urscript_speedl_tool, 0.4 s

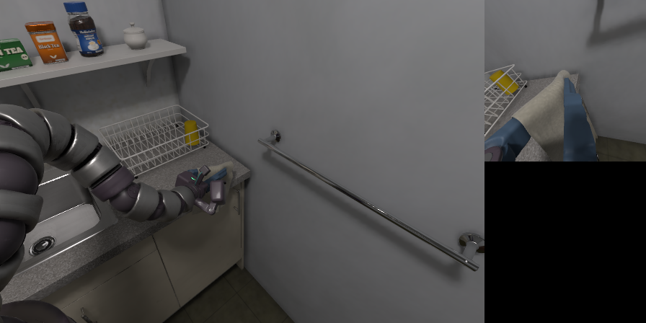R -78 585 687, 43 29 86, 84 22 -50, 2. Camera 1594, 0 61 79, 100 0 0

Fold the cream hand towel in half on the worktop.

speedl(in_tool([-0.033, -0.111, 0.084, -0.20, 0.13, -0.51]), a=5)
rq_move(255)
